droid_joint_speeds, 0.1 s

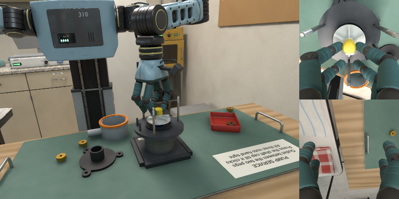R joints 111 54 -102 103 -77 93 138, 471 -234 243, 0 0 -100, 0 100 0, 112, tips 19 -66 131, 19 66 131, -19 66 131, -19 -66 131. L joints 95 52 -101 101 -89 82 -5, 485 231 128, 0 0 -100, 60 -80 0, 18, tips 19 17 131, 19 -17 131, -19 -14 130, -19 16 130. Torso joints 744. Base. Camera 966 146 322, -93 15 -33, 17 98 -4

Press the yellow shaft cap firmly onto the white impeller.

[0.00, 0.00, 0.00, 0.00, 0.00, 0.00, 0.00, 0.00, 0.000, 0.000, 0.000, 0.000, 0.000, 0.000, 0.000, 0.000, 0.000, 0.000, 0.000, 0.000, 0.02, 0.01, 0.01, 0.01, 0.01, 0.02, 0.00, 0.97, 0.000, 0.000, 0.000, 0.000, 0.000, 0.000, 0.000, 0.000, 0.000, 0.000, 0.000, 0.000, 0.000, 0.000, 0.000, 0.00]
